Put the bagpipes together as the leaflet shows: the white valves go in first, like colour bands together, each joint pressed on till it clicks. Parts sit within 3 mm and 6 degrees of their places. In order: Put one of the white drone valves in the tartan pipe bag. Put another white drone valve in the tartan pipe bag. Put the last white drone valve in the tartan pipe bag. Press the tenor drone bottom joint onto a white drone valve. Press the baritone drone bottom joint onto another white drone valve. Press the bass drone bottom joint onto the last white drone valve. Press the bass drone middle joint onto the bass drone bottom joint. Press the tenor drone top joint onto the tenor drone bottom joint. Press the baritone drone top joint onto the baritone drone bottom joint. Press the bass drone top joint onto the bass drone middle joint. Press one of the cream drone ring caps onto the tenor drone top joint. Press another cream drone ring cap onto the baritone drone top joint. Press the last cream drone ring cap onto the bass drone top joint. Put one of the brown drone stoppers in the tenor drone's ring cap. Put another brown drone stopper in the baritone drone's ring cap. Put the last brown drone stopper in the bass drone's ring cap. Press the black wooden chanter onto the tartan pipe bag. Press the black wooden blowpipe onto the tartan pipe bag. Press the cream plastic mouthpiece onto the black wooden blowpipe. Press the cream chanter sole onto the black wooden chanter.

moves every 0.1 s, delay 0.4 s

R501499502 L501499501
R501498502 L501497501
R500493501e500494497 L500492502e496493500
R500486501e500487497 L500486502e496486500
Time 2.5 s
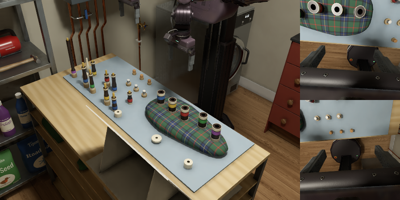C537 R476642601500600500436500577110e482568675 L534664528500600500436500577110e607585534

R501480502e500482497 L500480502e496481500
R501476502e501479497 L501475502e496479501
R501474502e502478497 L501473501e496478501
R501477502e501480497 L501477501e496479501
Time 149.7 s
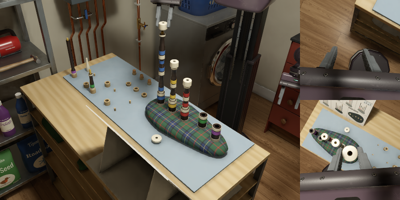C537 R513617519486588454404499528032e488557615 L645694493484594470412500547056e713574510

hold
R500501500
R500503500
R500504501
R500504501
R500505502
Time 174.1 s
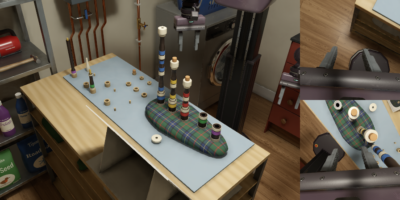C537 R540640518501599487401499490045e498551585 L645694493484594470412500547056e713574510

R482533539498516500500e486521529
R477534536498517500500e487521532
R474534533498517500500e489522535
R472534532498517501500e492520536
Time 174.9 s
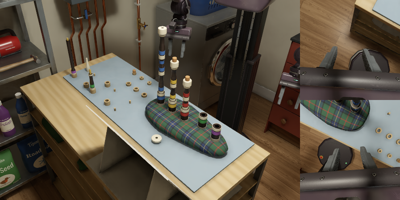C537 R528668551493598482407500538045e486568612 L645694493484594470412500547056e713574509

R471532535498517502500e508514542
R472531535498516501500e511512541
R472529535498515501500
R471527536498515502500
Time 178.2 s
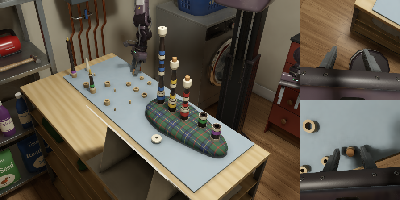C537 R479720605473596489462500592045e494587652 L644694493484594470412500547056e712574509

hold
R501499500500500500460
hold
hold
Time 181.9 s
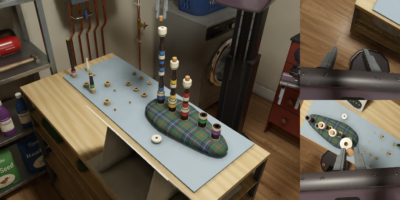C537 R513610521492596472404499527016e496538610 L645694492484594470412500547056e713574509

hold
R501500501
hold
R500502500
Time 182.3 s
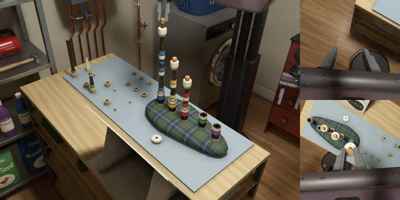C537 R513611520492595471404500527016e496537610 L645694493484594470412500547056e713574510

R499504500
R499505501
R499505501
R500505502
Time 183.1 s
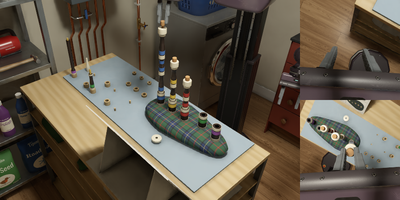C537 R513614519492595471404500527016e496538609 L645694493484594470412500547056e713574510

hold
hold
hold
R499500502500500500540
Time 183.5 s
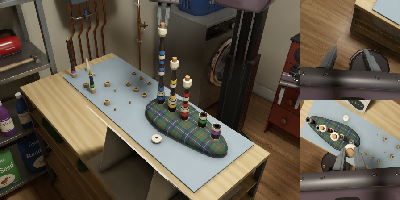C537 R514616519492595471404500527016e495539608 L645694493484594470412500547056e713574510

hold
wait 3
R500500501
hold
hold
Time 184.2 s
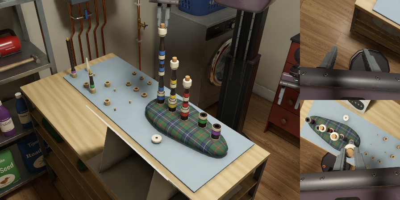C537 R513616519492595471404500527023e495539608 L645694493484594470412500547056e713574510

R500499504
R499497512
R496496523
R485502534499502500500
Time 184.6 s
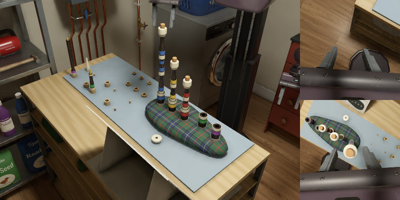C537 R513617519492595471404500527056e495539608 L645694493484594470412500547056e713574510

R474510540498505500489e491516542
R467517539498507500500e493519543
R463522535497509501500e495524540
R462525531496511502500
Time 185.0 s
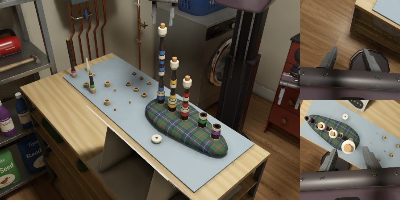C537 R512616525492595471404500527056e493542618 L645694492484594470412500547056e713574510

R462527528496513502500
R462529526496514503500
R461530524496515503500
R461530523495515503500
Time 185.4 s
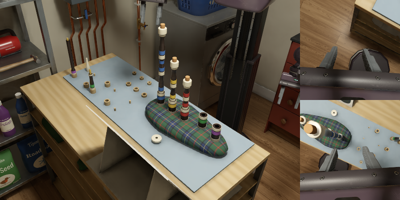C537 R497624541487594468408500538045e491552637 L645694493484594470412500547056e713574510

R460531523495516504500e506527523
R460531523495517505500
R460531523496517505500
R459530522496517505500
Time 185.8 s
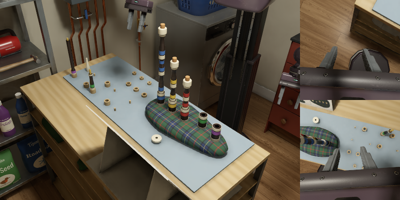C537 R480637552477591466418500557045e493565650 L645694493484594470412500547056e713574510

R459529522496517506500
R459528523496517506500
R459527524496516506500
R459527526496515506500
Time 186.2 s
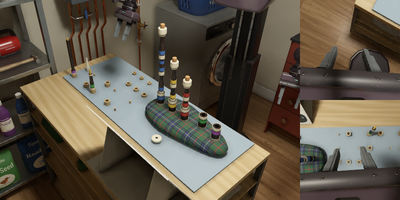C537 R462651562463587468435500576045e495572656 L645694493484594470412500547056e713574510

R460527527497515505500
R462526528497515505500e495507491 Le499500499
R463527528498514505500e495508489
R464527530499512505500
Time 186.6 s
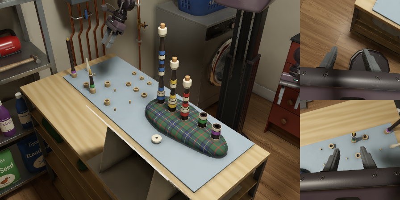C537 R446663571450582474453499589045e496574657 L644694493484594470412500547056e713574510

R466527531499511505500
R467528530498509504500
R468529527498508503500
R470529520
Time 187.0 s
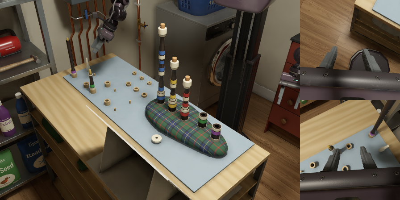C537 R426677586438577486477500597045e493578653 L644694493484594470412500547056e712573509

R474527512500501501500
R481520505e497522480
R488514500 Le502502501
R496507499
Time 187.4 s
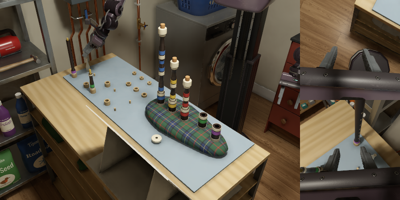C537 R411690599432573493490500600045e490583644 L644694493484594470412500547056e712573509

R500500498
hold
hold
hold
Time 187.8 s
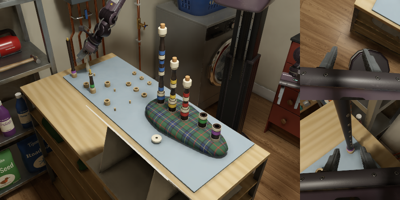C537 R403699601432573494490500600045e490590638 L644694493484594470412500547056e713574510

hold
R496506499
R490513499
R486518498
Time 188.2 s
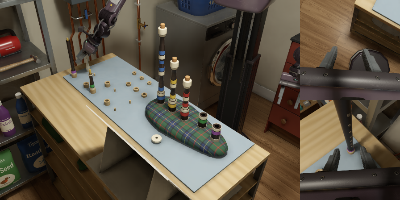C537 R403698601432573494490500600045e490590638 L644694493484594470412500547056e713574510

R483518498
R487514498
R492509500
R497503501
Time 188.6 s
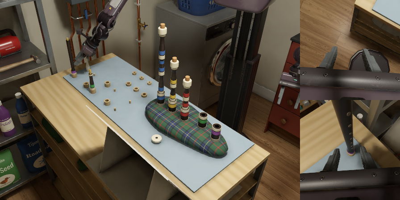C537 R399704601432573494490500600045e490596631 L644694493484594470412500547056e713574510

hold
hold
R501498500500500500460
R501499500500500500460
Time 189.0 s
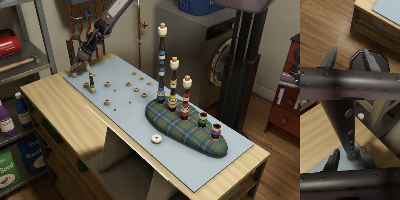C537 R394709600432573493490500600045e492604624 L644694493484594470412500547056e713574510

R501499500500500500460
hold
hold
R502498501500500500470
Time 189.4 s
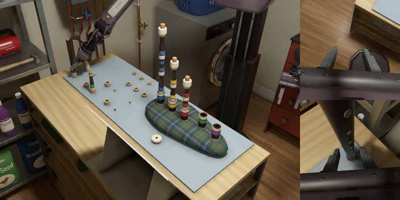C537 R394709600432573493490500600045e492604624 L644694493484594470412500547056e713574510

hold
hold
R501493500
R501484500e496485505
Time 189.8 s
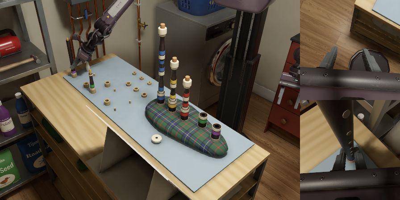C537 R394709600432573494490500600017e492603624 L644694493484594470412500547056e713574510

R503474499
R508467497499498500500
R519466492499497500500
R532470485500496500500
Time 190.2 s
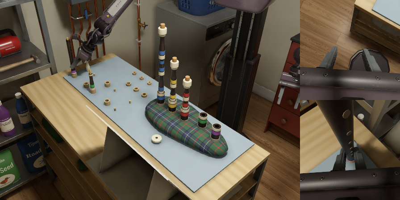C537 R394706600432573494490500600017e491600626 L644694493484594470412500547056e712574509

R541476479500494500500
R546482476500494500500e504483522
R548487475500494500500e504488516
R549491474500493500500e504493513
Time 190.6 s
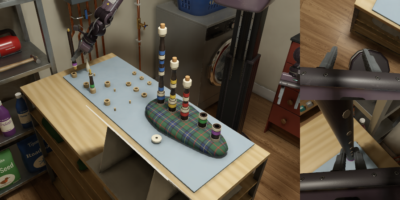C537 R402692596433573491487500599017e489587639 L644694493484594469412500547056e712573509

R549492475500492500500e504496511
R549493475500492500500e502496507
R549493476500492500500
R549493476500492500500
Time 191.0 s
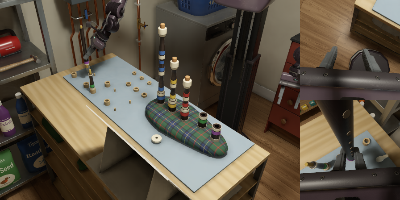C537 R422686585434573484477500597017e492581648 L644694493484594469412500547056e712573509

R549493476500492500500
R549492475500491500500
R549493474500490500500
R549493475500490500500
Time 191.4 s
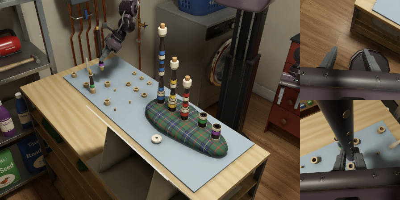C537 R443683574436573476465500594017e493580651 L644694493484594470412500547056e712573509

R549493475500491500500e494502486
R549494475499491500500e493502481
R549494475499490500500
R550495475500490500500
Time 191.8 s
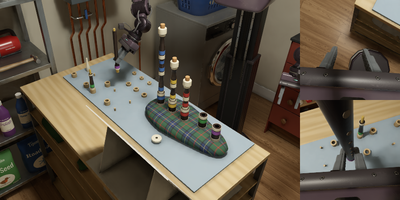C537 R465680563440573468452500588017e492582649 L645694493484594470412500547056e712573509

R550495475500490500500
R549496475500490500500e494508468
R548497475500490500500e495509465
R548496473500490500500e498514464
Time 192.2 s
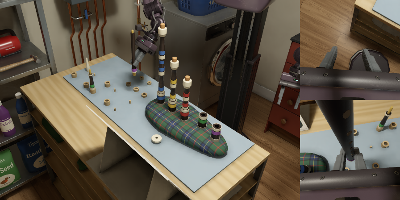C537 R486678551446573459440500580017e489583640 L645694493484594470412500547056e712574509

R548497473500490500500
R547497471500490500500
R546498470500490500500
R545497468499491500500e512528465
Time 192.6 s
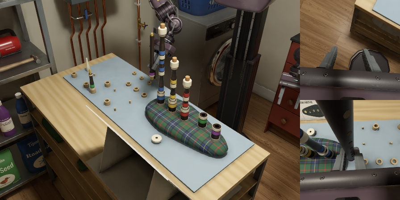C537 R508676539452573451428500570017e487588626 L645694493484594470412500547056e712574509

R542497466499491500500e516526465
R540496463500491500500e518526466
R538496462500491499500e521523467
R535495459500491499500e521517465
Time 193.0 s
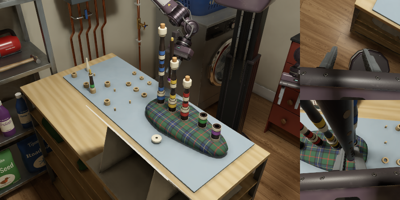C537 R528676525460573445419500559017e491600611 L645694493484594470412500547056e712574509

R531494457499492500500e522511463
R528493456499492500500e522505464
R526493455500492500500e522501464
R524493453500493500500e523497463
